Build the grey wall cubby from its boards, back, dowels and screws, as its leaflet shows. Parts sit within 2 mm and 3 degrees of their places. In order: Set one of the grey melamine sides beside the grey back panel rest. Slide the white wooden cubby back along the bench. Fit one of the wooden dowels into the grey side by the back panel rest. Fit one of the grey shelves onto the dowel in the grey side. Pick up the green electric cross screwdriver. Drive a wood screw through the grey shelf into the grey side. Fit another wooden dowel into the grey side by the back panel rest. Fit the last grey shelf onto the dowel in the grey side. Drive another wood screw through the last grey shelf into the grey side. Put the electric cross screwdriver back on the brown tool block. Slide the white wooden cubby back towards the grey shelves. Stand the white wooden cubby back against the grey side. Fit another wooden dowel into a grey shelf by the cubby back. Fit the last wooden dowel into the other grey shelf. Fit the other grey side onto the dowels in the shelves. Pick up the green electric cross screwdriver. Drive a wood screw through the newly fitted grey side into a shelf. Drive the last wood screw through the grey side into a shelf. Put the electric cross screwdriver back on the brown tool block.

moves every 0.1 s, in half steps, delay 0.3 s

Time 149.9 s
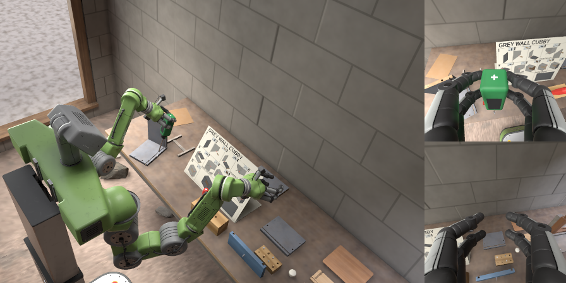C542 R577758481578542546551500414037t519474646i518527647m482526647r482474647e489797443 L471788601560571537552500414035t519524646i518473646m482473646r482524645e403802537

B504555500
B504559500
B504562500
B505564501
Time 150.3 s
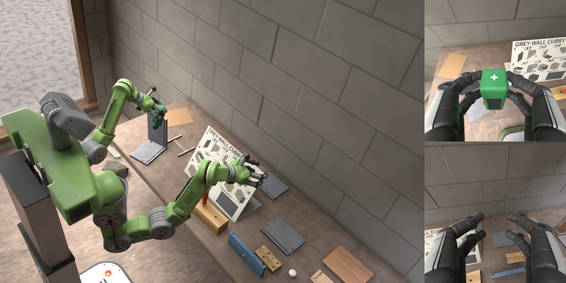C542 R564758498578542546551500414037t519474646i518527647m482526647r482474647e477797459 L458788618560571537552500414035t519524646i518473646m482473646r482524645e391802553

B505566501
B505568500
L497498500 B505570500
B505570501
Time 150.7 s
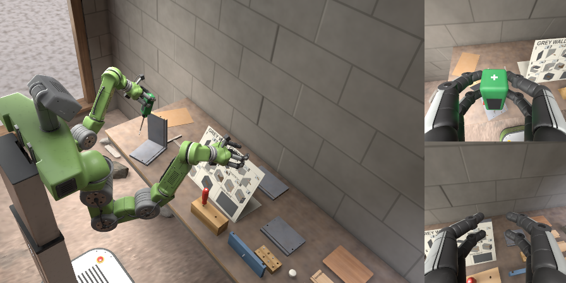C542 R547758520578542546551500414037t519474646i518527647m482526647r482474647e461797480 L441788640560571537552500415035t519524646i518473646m482473646r482524645e374802575

B505570501
B505570500
B505570500
B504568500
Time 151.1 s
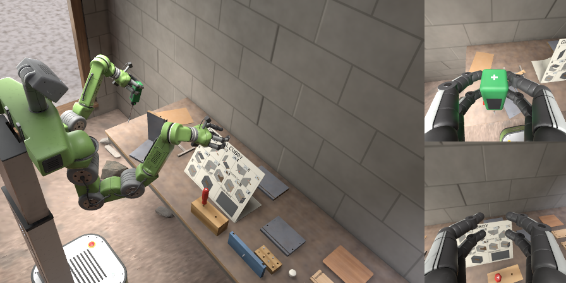C542 R529758545578542547551500414037t519474646i518527647m482526647r482474647e442797505 L423788665560571537552500415035t519524646i518473646m482473646r482524645e356802599

B504566500
R498498496 B505565500
B505562501
B504559501
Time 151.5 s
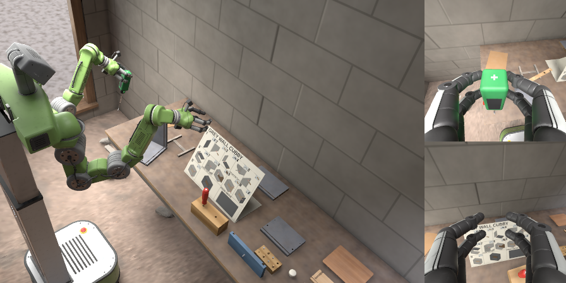C542 R510758570578542546551500414037t519474646i518527647m482526647r482474647e424797529 L404788689560571537552500415035t519524646i518473646m482473646r482524645e338802623

B504555500
B504552500
B503548500
B503543500
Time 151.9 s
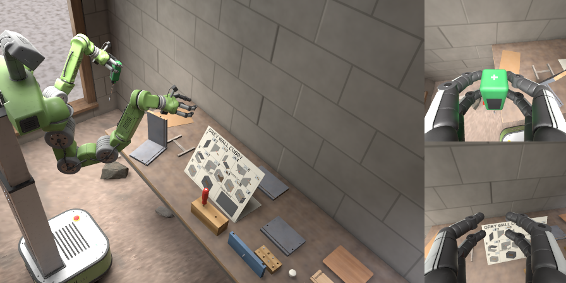C542 R494758592578542547551500414037t519474646i518527647m482526647r482474647e408797551 L388788711560571537552500415035t519524646i518473646m482473646r482524645e321802645

B503538500
B502533500
B502528500
B502523500
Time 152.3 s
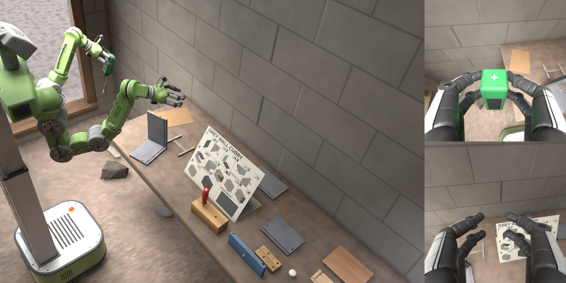C542 R482758608578542547551500414037t519474646i518527647m482526647r482474647e395797568 L375788727560571537552500415035t519524646i518473646m482473646r482524645e308802662

B501518500
B500512500
B500506501
hold
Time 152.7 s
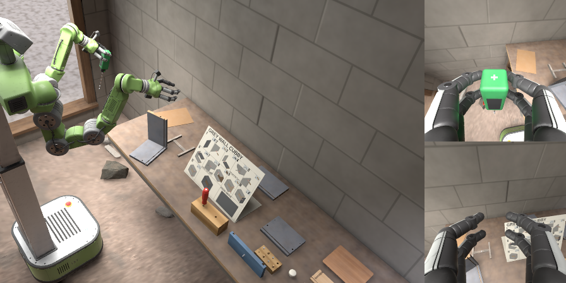C542 R475758617578542547551500414037t519474646i518527647m482526647r482474647e387797579 L368788737560571537552500415035t519524646i518473646m482473646r482524645e300802673

hold
hold
hold
hold
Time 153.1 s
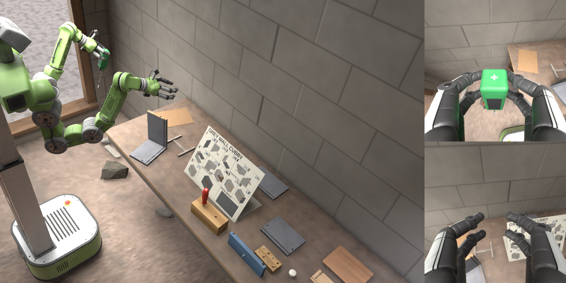C542 R473758619578542547551500414037t519473646i518527647m482526647r482474647e385797581 L367788738560571537552500415035t519524646i518473646m482473646r482524645e298802675

hold
hold
hold
R498502499497500500500 L497500497503504500500
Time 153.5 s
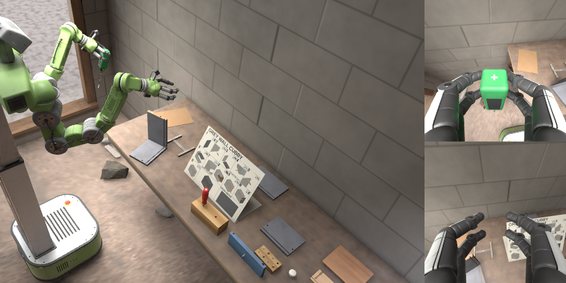C542 R474758619578542547552500414037t519473646i518527647m482526647r482474647e385797581 L367788738560571537552500415035t519524646i518473646m482473646r482524645e298802675

R495514509479498500500 L494514498510520498500
R490528521460494500500 L490532499518536497500t499465483i501551468m501551469r501451469
R485534529449492501500 L487544500525546498500
R480538535445492500500 L489550501531552498500
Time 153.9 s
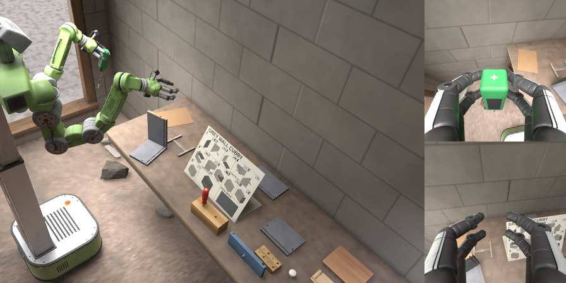C542 R474759619578543546552497414037t519474646i518527647m482526647r482474647e385797581 L367788738562570537549502413035t519524646i518473646m482473646r482524645e298803675

R473542537442490500500 L490554499535554499500
R466544539440488499500 L494556498538556501500
R458546543438486499500 L495558496543560503500
R449550546436486498500 L497560497546562502500
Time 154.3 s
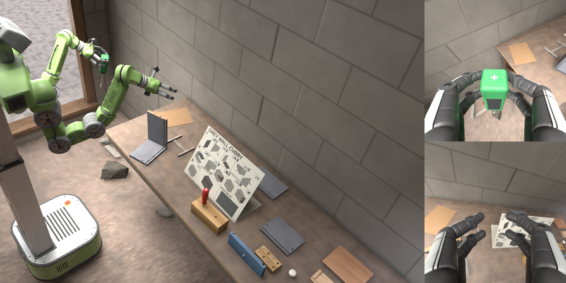C542 R470768625576558530557466425037t519473646i518527647m482526647r482474647e384796589 L366799738574562526516521404035t518524646i518473645m482473646r482524645e293812674

R441552550433484498500 L498564499547564504500
R433554553432484496500 L498566499550566503500
R426556555432484496500 L500568497554568502500
R423558555433484498500 L503566497555570500500
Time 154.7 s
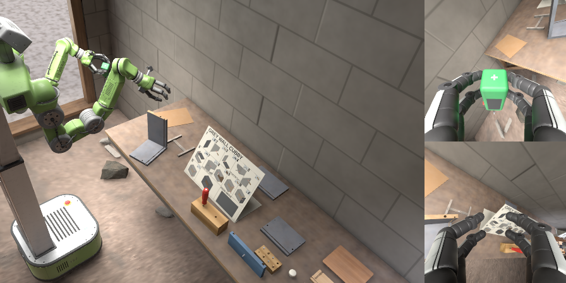C542 R461779634575566508562435456037t519473646i518527647m482526647r482474647e379799600 L366812737581558510474550418035t518524646i518473645m482473646r482524645e289821674

R424558554436484498500 L504564495555572500500
R426562552438486499500 L504562495557574499500
R430564548439488500500 L504560495558576497500
R435564544439490500500 L504558495558578494500
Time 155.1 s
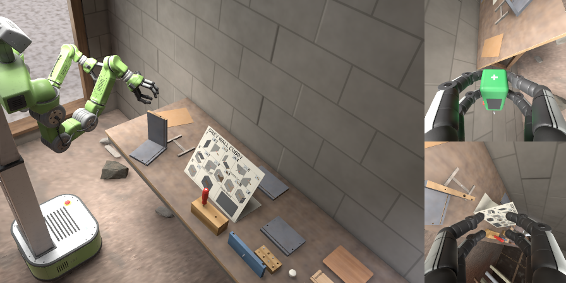C542 R445791646577562485563422502037t519473646i518527647m482526647r482474647e368806609 L366828736580559490442574466035t518524646i518473645m482473646r482524645e289826678

R444566544441490501500 L504554495556578493500
R453568539444492504500 L505550494555578492500
R464570532446494504500 L502544494555578492500
R475572529448492505500 L502538494553578490500
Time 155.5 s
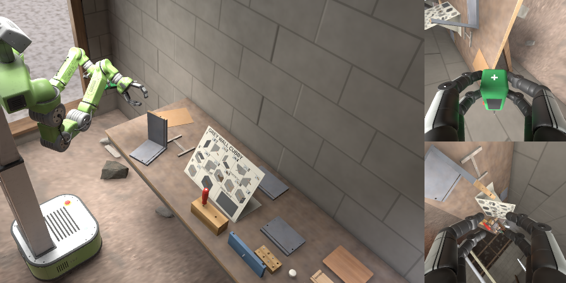C542 R430805657580549465560432543037t519473646i518527647m482526647r482474647e358812614 L367842735571564471445576535035t518524646i518473645m482473646r482524645e293827685

R488574524451492505500 L501532493549576489500
R500576518452494506500 L500528494545572491500
R512576513454494508500 L500522494542570491500
R522576511457492507500 L497518495539568492500
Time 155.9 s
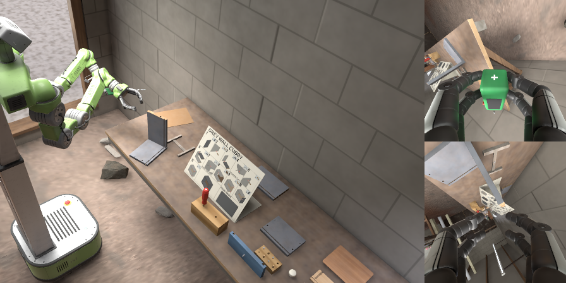C542 R423820664581534453558458570037t519473646i518527647m482526647r482474647e354815620 L367852735555574461486554583035t518524646i518473645m482473646r482524645e298825691

R532576506459492507500e517516526 L497514495535564493500e513496503
R536568502464494505500 L497510495531556495500
R523540498479496503500 L497502495518534497500
R508512497 L498496496
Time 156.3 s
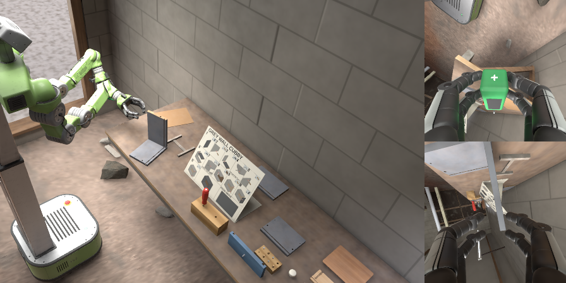C542 R426837668582519447556488582037t519473646i518527647m482526647r482474647e355816626 L366858734538583460536527589035t518524646i518473645m482473646r482524645e304824694

R501500496502498501500
R498496496
hold
hold
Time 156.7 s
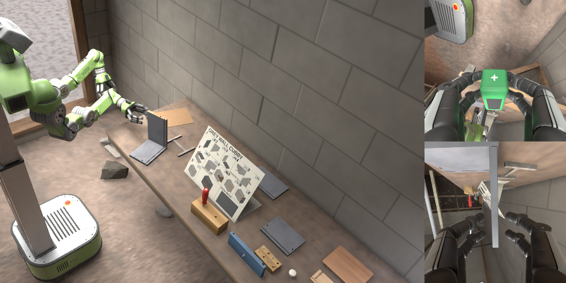C542 R431844668583514446554500584037t519473646i518527647m482526647r482474647e357818629 L366860734531587462555516582035t518524646i518473645m482473646r482524645e306823694

hold
R501500496 L501496496
R502500494
hold
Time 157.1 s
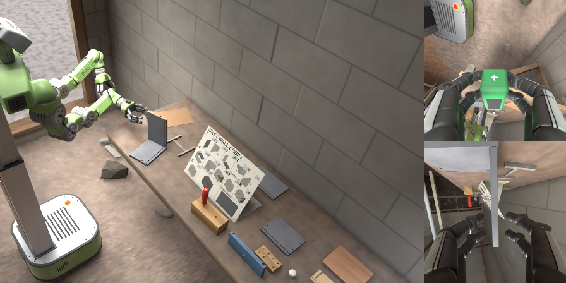C542 R430844668583514447554500584037t519473646i518527647m482526647r482474647e357818629 L366860734531587462554517582035t518524646i518473645m482473646r482524645e306824694

L500494497
hold
hold
hold
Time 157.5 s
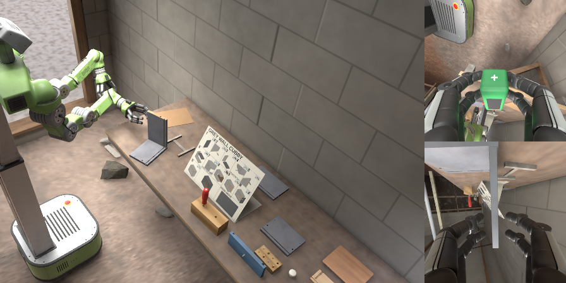C542 R431844668583514446554500584037t519473646i518527647m482526647r482474647e358818629 L366860733531587462554517582035t518524646i518473645m482473646r482524645e306824694

R500498497
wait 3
R516500485500498500500e508488494
R535502472e514494483
R539504467
R536506470500498500500
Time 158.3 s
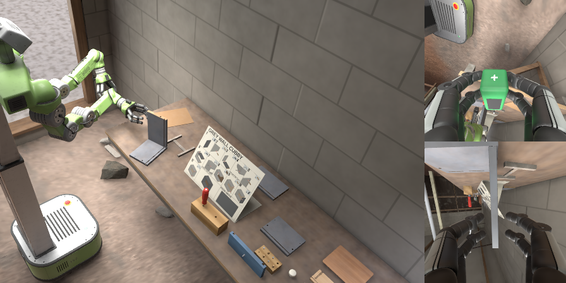C542 R431844668583514447554500584037t519473646i518527647m482526647r482474647e358818629 L366860733531587462554517582035t518524646i518473645m482473646r482524645e306823694

R532504475
R528504477
R517500486
hold
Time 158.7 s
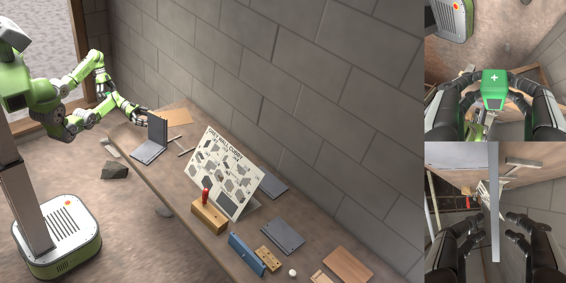C542 R439845663584514447553500585037t519473646i518527647m482526647r482474647e360819625 L367860733531587462554517582035t518524646i518473645m482473646r482524645e306823694

hold
hold
hold
hold
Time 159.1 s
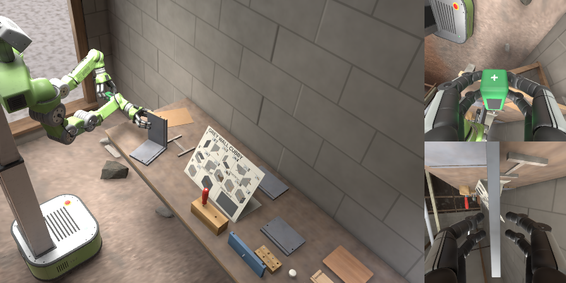C542 R443846660584514448553500585037t519473646i518527647m482526647r482474647e362819623 L366860734531587462554517582035t518524646i518473645m482473646r482524645e306823694

R498498496
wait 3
R498498496t500505500i500495500m500495500r500506500
hold
Rt500505500i500495500m500495500 Lt501465484r499451468
Rt500505500i500495500m500495500r500506500
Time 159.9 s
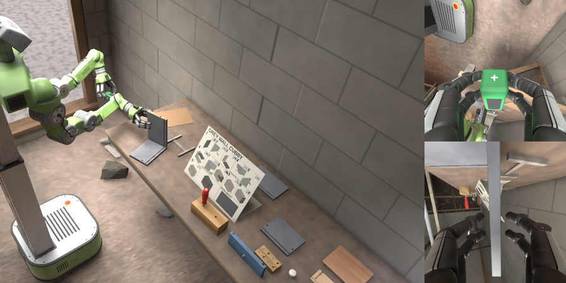C542 R443846660584514448553500585037t519474646i518527647m482526647r482474647e362819623 L366860733531587462554517582035t518524646i518473645m482473646r482524645e306823694

Rt500505500i500495500m500495500r500506500
Rt500505500i500495500m500495500r500506500
Rt500505500i500495500m500495500r500506500
Rt500504500i500495500m500495500r500506500
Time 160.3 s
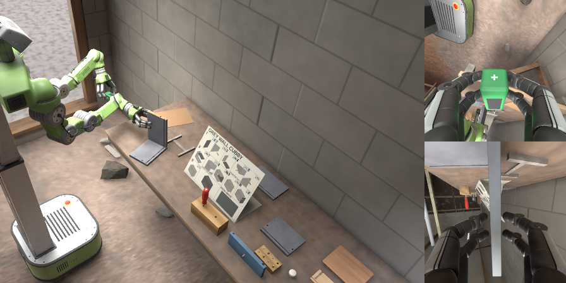C542 R443846660584514448553500585024t519481646i518520647m482520647r482481647e362819623 L366860733531587462554517582035t519524646i518473645m482474646r482524645e306823694

Rt500505500i500495500m500495500r500506500
Rt500504500i500499499m500500499r500501499
Rt500506498i500490496m500490496r500511495
Rt500519490i500469484m500469484r500531483
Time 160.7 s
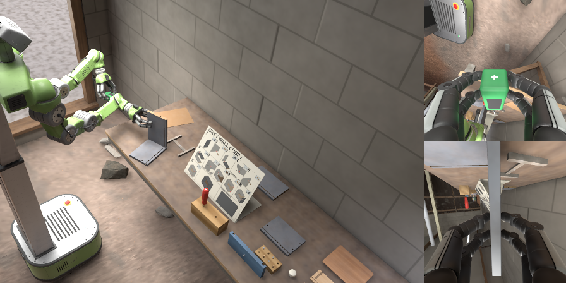C542 R443846660584514448553500585013t519486646i518516647m482516647r482487647e362819623 L366860734531587462554517582035t519524646i518473645m482474646r482524645e306823694

R500498497t500531480i500454468m500454468r500545467
Rt500534476i500451461m500451461r500548460
Ri500452463m500452463r500548461
Rt500533477
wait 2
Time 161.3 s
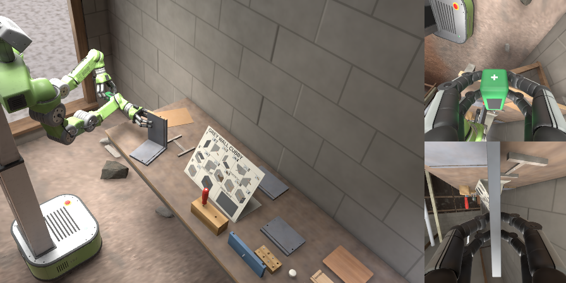C542 R443846660584514448553500585008t519490645i518513646m482513646r482490646e362819623 L367860733531587462554517582035t519524646i518473645m482474646r482524645e306823694

hold
hold
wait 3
R498490496
R498482496
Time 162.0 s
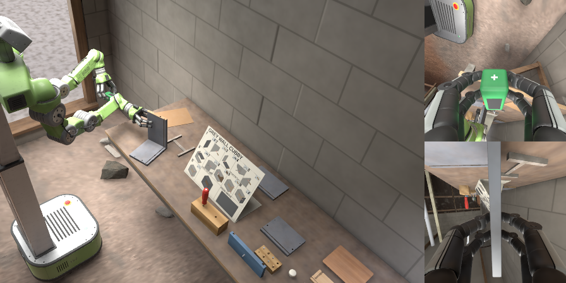C542 R443846660584514448553500585008t519490645i518513646m482513646r482490646e362819623 L367860733531587462554517582035t519524646i518473645m482474646r482524645e306823694

R500476497 L498496496
R498476496
R498478496
R497478497
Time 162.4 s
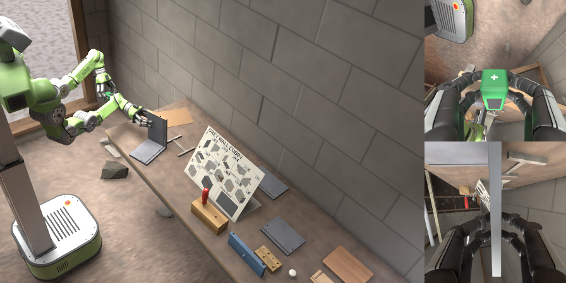C542 R443845660584514448553500585008t519490645i518514646m482513646r482489646e361819622 L367860734531587462554517582035t519524646i518473645m482474646r482524645e306823694

R497484497
hold
R500496497
R500496497497500497500
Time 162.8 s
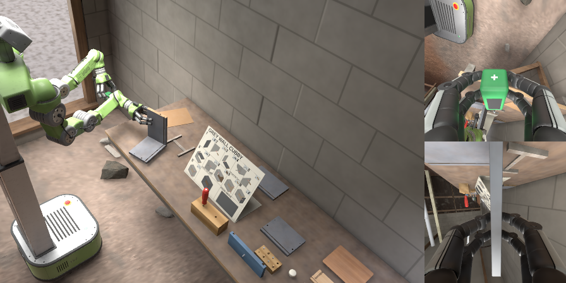C542 R443841660584515448553500585008t519490645i518514646m482513646r482489646e361819621 L367860733531587462554517582035t519524646i518473645m482474646r482524645e306823694

hold
R498496496
hold
hold
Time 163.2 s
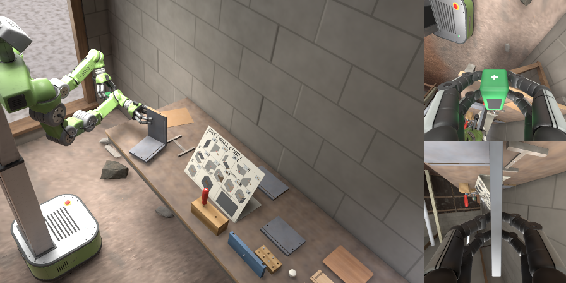C542 R443840660584514448553500585008t519490645i518514646m482513646r482489646e361819622 L367860733531587462554517582035t519524646i518473645m482474646r482524645e306823694

hold
hold
Ri500452462m500452462r500546463
R501496496499500502500t499531479r500547462
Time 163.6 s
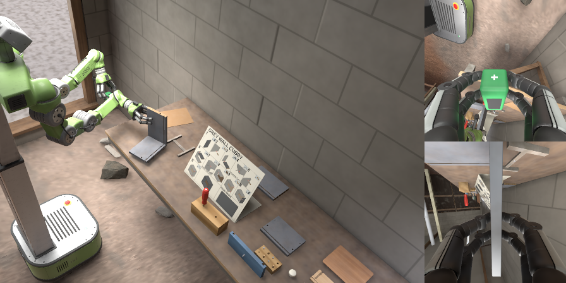C542 R443840660584513448553500585008t519490645i518514646m482513646r482489646e361819622 L367860733531587462554517582035t519524646i518473645m482474646r482524645e306823694

R513496488505500510500
R527494478511500520500
R536494470516500527500
R540494469519500530500
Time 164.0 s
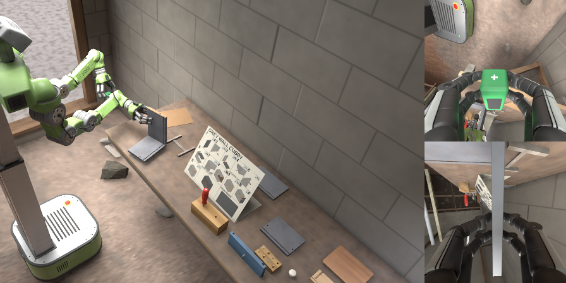C542 R443840660584514448553500585008t519491645i518514646m482513646r482490646e361819622 L367860733531587462554517582035t519524646i518473645m482474646r482524645e306823694

R542488470521500531500
R540482472519500533500
R536478473521500534500
R531480477522500535500
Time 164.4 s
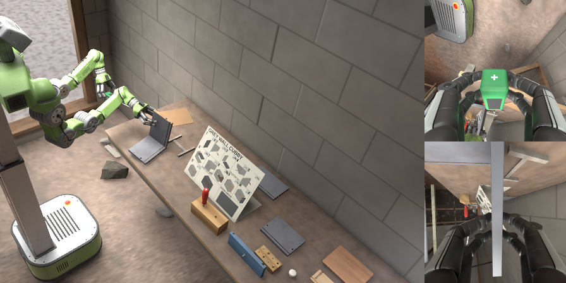C542 R450840655580535451553500585008t519490645i518514646m482513646r482490646e365817617 L367860733531587462554517582035t519524646i518473645m482474646r482524645e306823694

R517486486521500537500
R502492494523500538500
R492500501524500539500
R485504505524502539500
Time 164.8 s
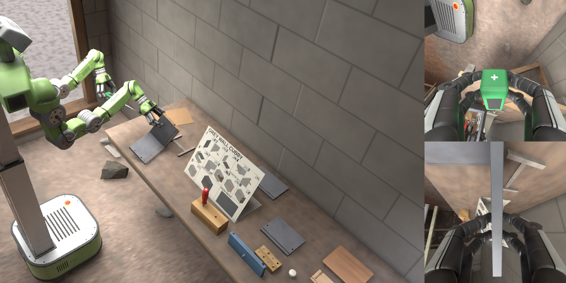C542 R459838650567562459553500585008t519490645i518514646m482513646r482490646e371811614 L367860733531587462554517582035t519524646i518473645m482474646r482524645e306823694

R482512508524502539500
R481516510524500539500 L498496496
R479524509524500539500 L498496475
R481528507524502537500 L501498450500500497500
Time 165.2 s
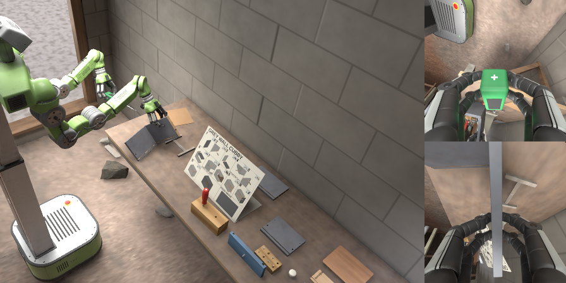C542 R457839651546584472553500585008t518490645i518514646m482513646r482490646e378804613 L367860733531587462554517582035t519524646i518473645m482474646r482524645e306823694

R487534502524502537500 L501500438
R494536498524500537500 L502500436
R501540496522500535500t500531479i500451461m500452461r500546463 L502500436
R507540492519500533500 L502500436498498499500
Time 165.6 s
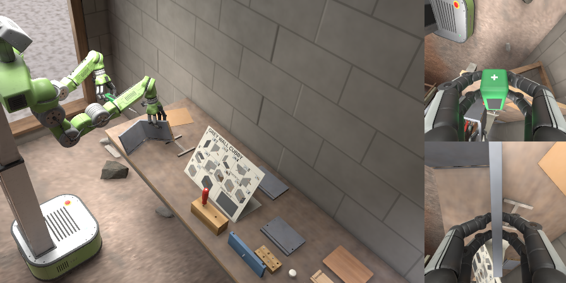C542 R453845654520597487553500585008t518490645i518514646m482514646r482490646e383798610 L367860728532587462554516583035t519524646i518473645m482474646r482524645e305825690

R505532494514502523500 L503500439
R502522494509502513500 L502500443
R498510496 L499498462
hold
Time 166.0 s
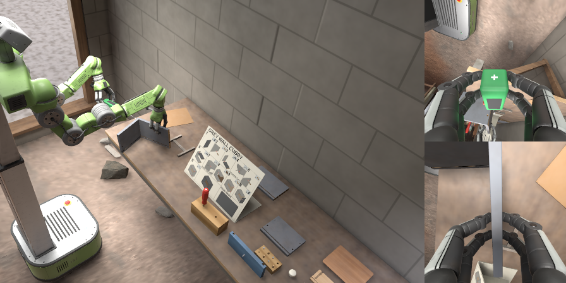C542 R453854654495600503552501585008t518490645i518514646m482513646r482490646e392796608 L368861715532587463553515583035t519524646i518473645m482474646r482524645e302830680

R496498499
hold
L497498500
hold
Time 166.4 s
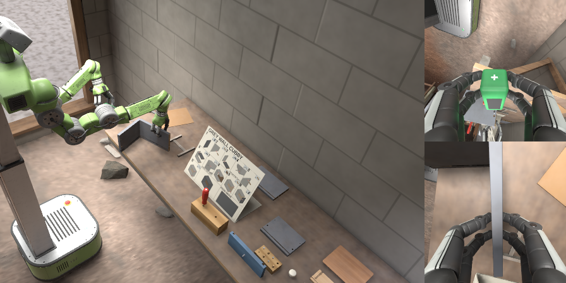C542 R453858653489599507553500585008t519490645i518514646m482513646r482490646e395796607 L368861706533587463553516583035t519524646i518473645m482474646r482524645e300832674

hold
hold
hold
L494496500
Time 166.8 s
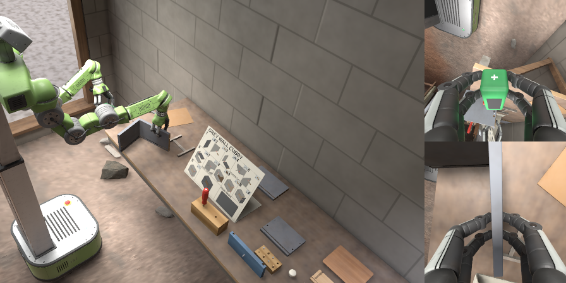C542 R453858654489599507553500585008t519490645i518514646m482514646r482490646e395796607 L368861707532587463553516583035t519524646i518473645m482474646r482524645e300832675

hold
Re504516501 Le498470499
L498496499
hold
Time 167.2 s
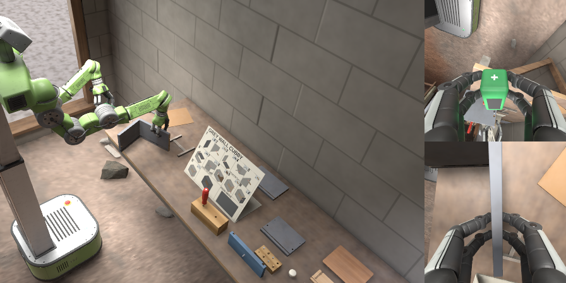C542 R453858653489599507553500585008t519490645i518514646m482513646r482490646e395796607 L368861707532587463553516583035t519524646i518473645m482474646r482524645e300832675

hold
hold
hold
hold
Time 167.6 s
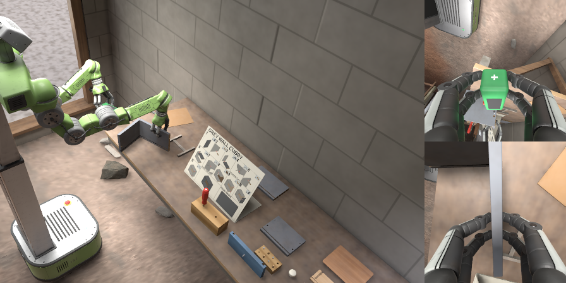C542 R453858653489599507553500585008t519490645i518514646m482513646r482490646e395798607 L368861707532587463553516583035t519524646i518473645m482474646r482524645e300831674

Le502482501
Re503500503 Le498480499
L500494497
L505486494
L511484491
L513486491
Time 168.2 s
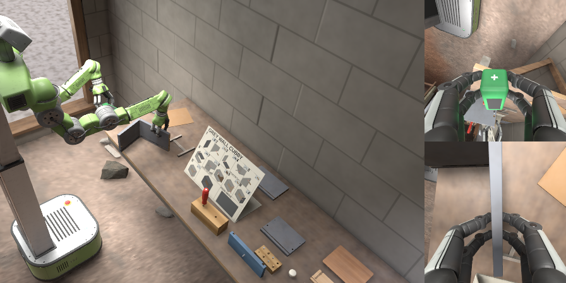C542 R453858654489599507553500585008t519490645i518514646m482513646r482490646e395798607 L368861707532587462553516583035t519524646i518473645m482474646r482524645e299829674

Ri500451460r500546464 L509492492
hold
hold
hold
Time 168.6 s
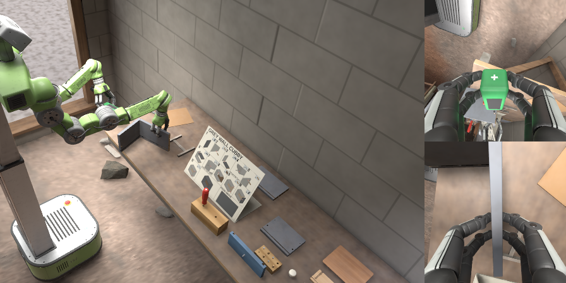C542 R453858653489599507553500585008t519490645i518514646m482513646r482490646e395799607 L371859705532587463553516583035t519524646i518473645m482474646r482524645e300827674

hold
hold
hold
hold
hold
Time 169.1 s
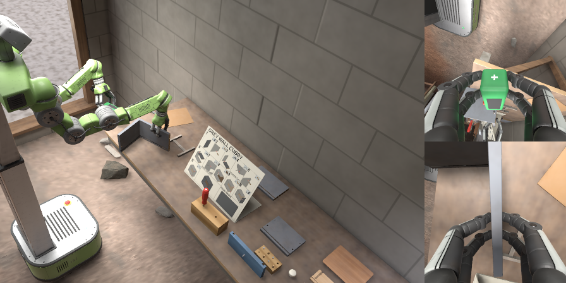C542 R453858653489599507553500585008t519490645i518514646m482513646r482490646e395799607 L371859705532587463553516583035t519524646i518473645m482474646r482524645e301827674

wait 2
L500498497
L502498494
L507498492
L509496492
L509496492
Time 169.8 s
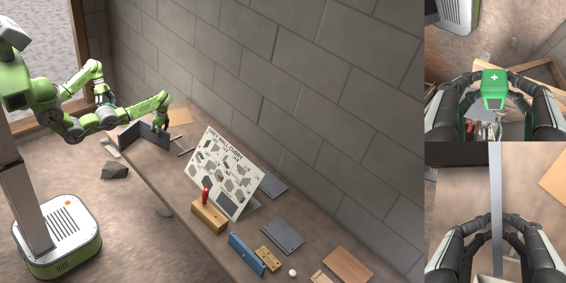C542 R453858653489599507553500585008t519490645i518514646m482513646r482490646e395799607 L371859705532587463553516583035t519524646i518473645m482474646r482524645e301827674

L508496491500500500500
hold
L501496496
hold
